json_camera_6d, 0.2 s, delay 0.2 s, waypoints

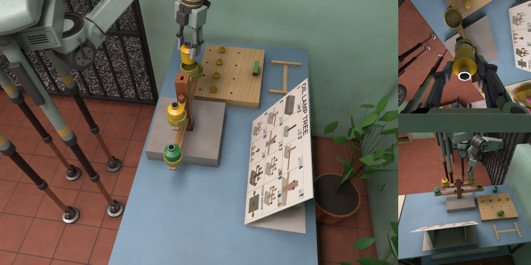R -36 -271 1042, -9 68 73, 78 50 -38, 47. Base. Camera 1033, -4 -58 -82
{"arm": {"position": [-0.036, -0.271, 1.042], "rotation": [0.619, -0.534, 0.576, 0.780, 0.500, -0.375], "gripper": 0.047}, "base": [0.000, 0.000, 0.000]}

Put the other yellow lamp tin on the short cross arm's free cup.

{"arm": {"position": [-0.036, -0.271, 1.043], "rotation": [0.616, -0.535, 0.579, 0.783, 0.498, -0.373], "gripper": 0.045}, "base": [0.000, 0.001, 0.000]}
